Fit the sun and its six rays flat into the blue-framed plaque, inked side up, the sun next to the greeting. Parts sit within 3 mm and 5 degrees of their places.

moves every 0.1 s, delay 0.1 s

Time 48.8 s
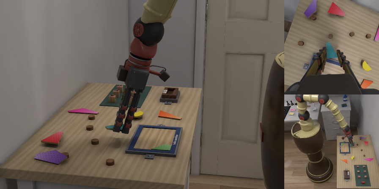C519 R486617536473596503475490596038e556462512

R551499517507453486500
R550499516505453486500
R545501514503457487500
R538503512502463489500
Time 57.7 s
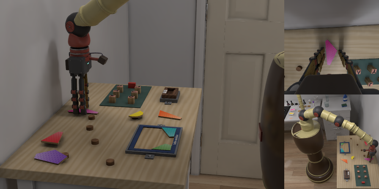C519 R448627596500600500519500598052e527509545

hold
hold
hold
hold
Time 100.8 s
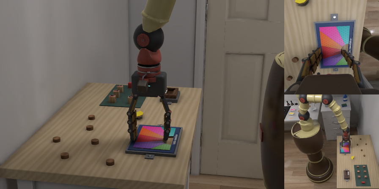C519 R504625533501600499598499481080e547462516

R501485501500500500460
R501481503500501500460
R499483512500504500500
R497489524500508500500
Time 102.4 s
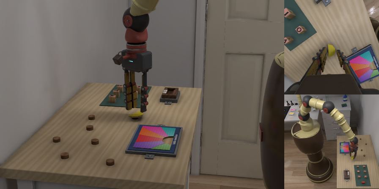C519 R495620581501600499575499434039e548470540

hold
hold
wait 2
R501497498
R501497497
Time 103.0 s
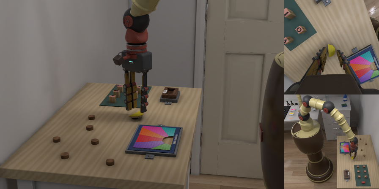C519 R495620581500600499575499434039e548470540

hold
hold
hold
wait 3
R501500499
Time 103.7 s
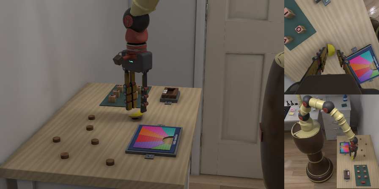C519 R495620580500600499575499434039e548470540

R501502499
R501506499
R500508500
R501507499
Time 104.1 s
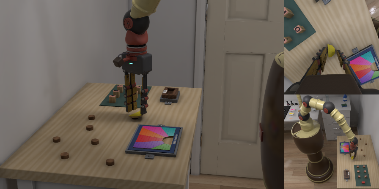C519 R495623580500600499575499434039e548471540

R501503499
hold
R501499499
R501498499501500500486
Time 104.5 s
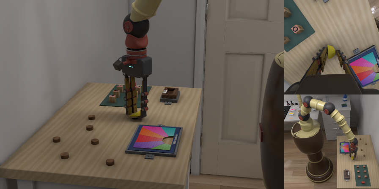C519 R495624580500600499575499434039e547473541

hold
hold
hold
hold
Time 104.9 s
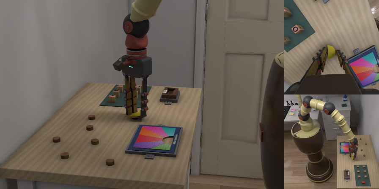C519 R495625580501600500575500434037e547473540

hold
hold
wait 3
R501496499
R501492499
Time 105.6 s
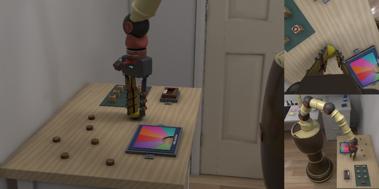C519 R495624580501600500575500434028e547473540

R501485499
R501480498500497500500
R503483494500490500500
R505490489500481500500
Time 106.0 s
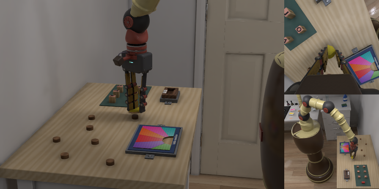C519 R495620580500600500576500435028e548469539

R507495484500469500500
R509497479499458500500
R512499475499451500500
R513499474500447500500
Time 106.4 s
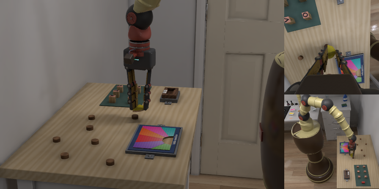C519 R498617574500600500596500473028e550465536

R512498474500446500500
R512498474500446499500
R511498474500446500500
R512498474500446500500
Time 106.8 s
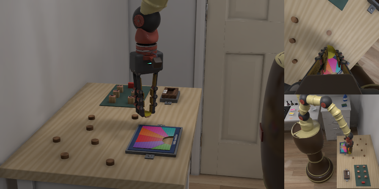C519 R502617565500600500592500540028e551461531

R512499474500446500500
R512499474500446499500
R512498474500447499500
R512498474500446500500
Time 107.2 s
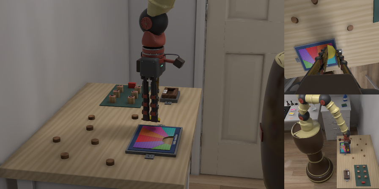C519 R507617553500600500526500597028e553457526

R513499474500446500500
R512498475500446500500
R512499475500446500500
R512499475500448500500
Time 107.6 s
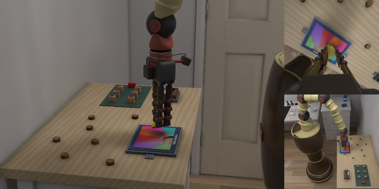C519 R512617542499600500449499586028e554454520

R511500477500453500500
R509502481500460500500
R507507487500472500500
R505510493500484500500
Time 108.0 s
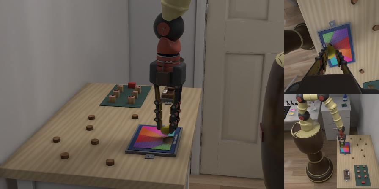C519 R516618533499600500406499534028e555453515

R502508497499493500500
R501505499
hold
hold
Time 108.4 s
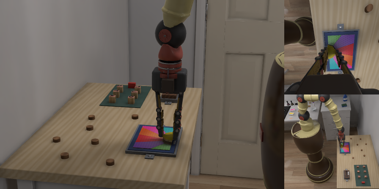C519 R517622531500600499402500519028e553456516

R501498500501500501500
hold
hold
hold
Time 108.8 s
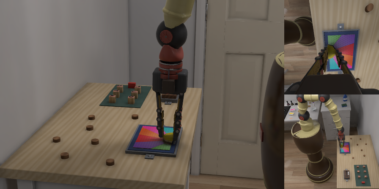C519 R518622531499600500402499519028e553456515

hold
hold
R501499501
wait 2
R501498500
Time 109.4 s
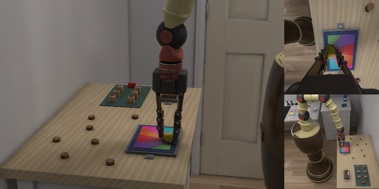C519 R517622531499600500402499519028e553456516

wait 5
R501499500499500499500
R501500500
R501502500
R501504500499500500500
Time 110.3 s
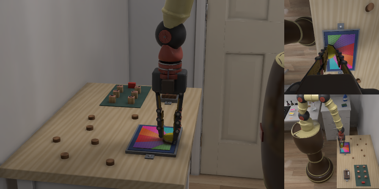C519 R518623531500600499402500519028e553456516

R501503500
R501501500
R500500500
R500499500
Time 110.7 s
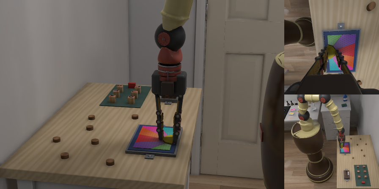C519 R517624531500600498402500519028e552457517

R499498500
R499498500
R499499500
hold
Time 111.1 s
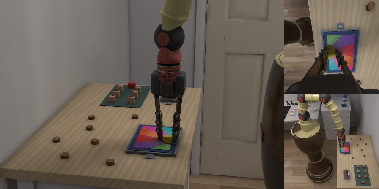C519 R517624532500600498402500519028e552458517

hold
hold
R501498500500500500510
R501498500500500500506
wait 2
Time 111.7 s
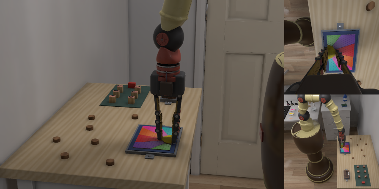C519 R517624532500600498402501519028e552458517

hold
hold
hold
hold
R501496500500500500540
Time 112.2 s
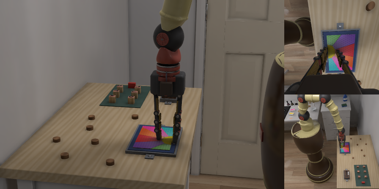C519 R517624532500600498402500519034e552458517

R501492500500500500540
R501481500500500500540
R501470500500500500540
R500459500500500500540
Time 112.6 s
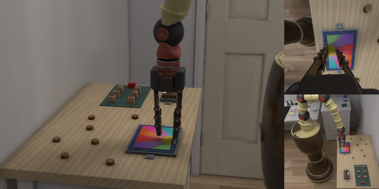C519 R516619532500600498402500519035e553455516

R501454499500500500540
R501456500500500500540
R501464500500500499540
R500477500500500499540
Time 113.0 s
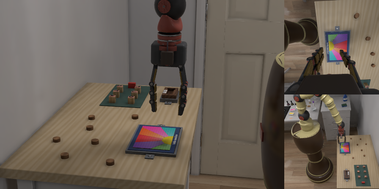C519 R517601532499600499402499519067e563442512

R500488500499500500540
R501495500499500500540
R501497500500500500540
R501499500500500500534
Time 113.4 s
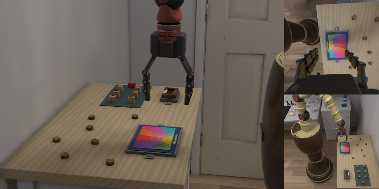C519 R516597532500600498402500519102e566438510

hold
hold
hold
hold
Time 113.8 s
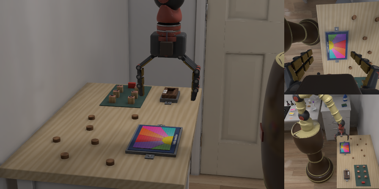C519 R516597532500600498402500519132e566438510

hold
hold
hold
hold
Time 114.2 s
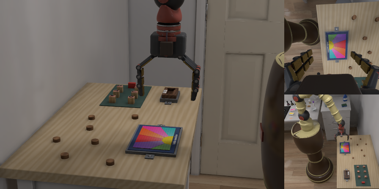C519 R516597532500600498402500519132e566438510

hold
hold
hold
hold
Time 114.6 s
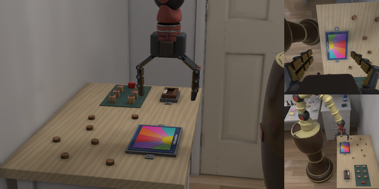C519 R516597532500600498402500519132e566438510

done
